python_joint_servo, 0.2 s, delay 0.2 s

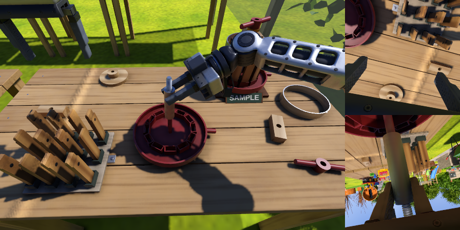R joints 77 42 -86 95 139 -54 107, 427 -13 186, -20 87 -46, -97 -23 1, 27. L joints 134 39 -124 92 -58 86 -138, 459 220 291, 0 0 -100, 0 100 0, 110. Torso joints 417. Base. Head -3 49. Camera 117 -4 467, 65 -4 -76, -6 -100 0
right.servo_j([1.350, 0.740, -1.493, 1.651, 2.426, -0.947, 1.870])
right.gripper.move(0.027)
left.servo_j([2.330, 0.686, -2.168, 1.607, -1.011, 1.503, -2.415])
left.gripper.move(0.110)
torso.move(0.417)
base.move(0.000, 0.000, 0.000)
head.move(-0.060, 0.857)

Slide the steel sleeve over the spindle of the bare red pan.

right.servo_j([1.232, 0.706, -1.537, 1.565, 2.424, -0.908, 1.716])
right.gripper.move(0.000)
left.servo_j([2.328, 0.686, -2.168, 1.607, -1.012, 1.502, -2.415])
head.move(-0.062, 0.856)
